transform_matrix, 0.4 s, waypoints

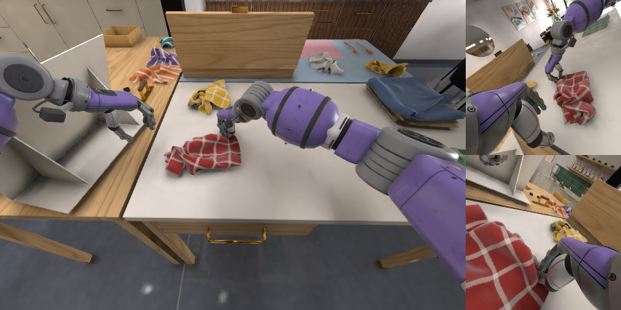R 635 19 814, 2 2 -100, 82 57 3, 0, tips 17 44 121, 21 58 124, 4 56 123, -12 55 122. L 539 249 923, 6 -6 -100, -71 70 -8, 47, tips 15 -16 124, 21 -78 125, 4 -78 125, -13 -78 122. Base. Head 0 50. Camera 180 0 1249, 64 0 -77, 0 -100 0
right matrix: -0.574 0.818 0.022 0.635 0.819 0.574 0.018 0.019 0.002 0.028 -1.000 0.814; gripper: 0.000; thumb: 0.017 0.044 0.121; index: 0.021 0.058 0.124; middle: 0.004 0.056 0.123; ring: -0.012 0.055 0.122
left matrix: -0.706 -0.706 0.056 0.539 -0.708 0.703 -0.064 0.249 0.006 -0.085 -0.996 0.923; gripper: 0.047; thumb: 0.015 -0.016 0.124; index: 0.021 -0.078 0.125; middle: 0.004 -0.078 0.125; ring: -0.013 -0.078 0.122
base: 0.000 0.000 0.000
head: -0.002 0.872

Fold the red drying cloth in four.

right matrix: -0.575 0.818 0.020 0.634 0.818 0.574 0.016 0.018 0.001 0.026 -1.000 0.818; thumb: 0.016 0.052 0.118; index: 0.021 0.049 0.122; middle: 0.004 0.053 0.123; ring: -0.012 0.054 0.122
left matrix: -0.706 -0.706 0.056 0.539 -0.708 0.703 -0.064 0.249 0.006 -0.085 -0.996 0.922; index: 0.021 -0.078 0.126
head: 0.000 0.869
